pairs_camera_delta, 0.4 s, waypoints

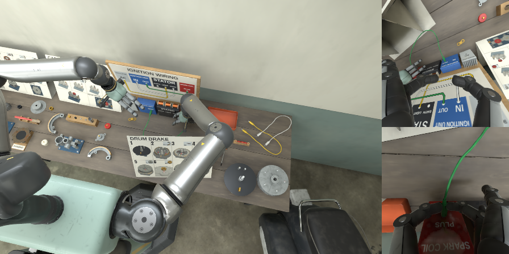R -23 -30 1248, -5 28 96, -99 -11 -2, 5, tips 0 -14 129, 23 78 145, 0 9 131, -23 78 145. L -313 -125 1014, 14 31 94, -77 -56 30, 23, tips 0 21 129, 23 -98 133, 0 -20 131, -23 -103 129. Base. Camera 1208, 0 -38 -93

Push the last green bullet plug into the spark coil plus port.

R: position x=+0 y=-12 z=+3 rotation rx=+0.3 ry=-0.1 rz=-0.1 grip=-5 thumb thumb_x=+0 thumb_y=+12 thumb_z=-7 index index_x=+0 index_y=+0 index_z=+0 middle middle_x=+0 middle_y=-18 middle_z=-11 ring ring_x=+0 ring_y=+0 ring_z=+0 | L: position x=-1 y=+0 z=+1 grip=+1 thumb thumb_x=+0 thumb_y=+0 thumb_z=+0 index index_x=+0 index_y=-4 index_z=-4 middle middle_x=+0 middle_y=+0 middle_z=+0 ring ring_x=+0 ring_y=-1 ring_z=+0 | base forward=+0 left=+0 turn_left=+0.0
